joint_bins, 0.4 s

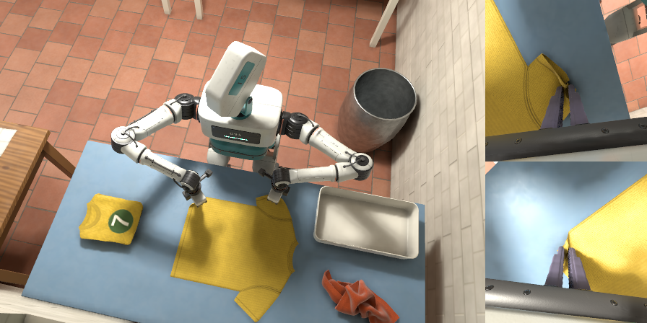R joints 111 36 -106 115 104 -80 -59, 390 -126 14, 1 0 -100, 71 71 0, 9. L joints 111 59 -103 136 -79 86 -28, 307 212 14, 0 0 -100, -97 24 0, 11. Torso joints 207. Base. Camera 826 152 1536, -40 -7 -91, -19 98 1

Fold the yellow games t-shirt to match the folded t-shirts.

127 126 129 126 128 128 128 13 127 127 128 125 128 128 126 1 128 128 128 128
